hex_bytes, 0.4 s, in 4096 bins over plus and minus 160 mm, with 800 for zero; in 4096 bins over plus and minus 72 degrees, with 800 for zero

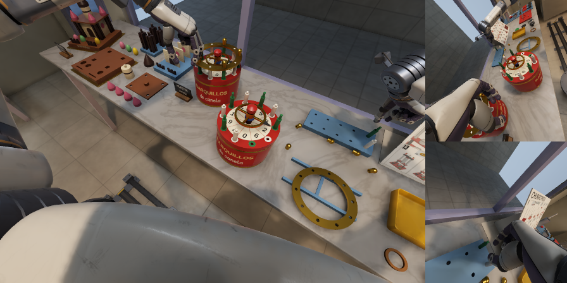R 569 422 364, 6 100 0, 100 -6 4, 9, tips 15 30 124, 15 64 126, 6 43 74, -10 40 66, -21 39 60. L -81 277 466, -1 100 0, -100 -1 0, 33, tips 15 -22 125, 24 -71 126, 6 -71 125, -10 -40 66, -21 -39 60. Camera 552, 0 84 55, 100 0 0

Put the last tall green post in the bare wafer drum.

83B9429767FB7F08FFE6B800800800800800800800800800800800800800800800800800800800800800A6F800800800800800800800800800800800800800800800
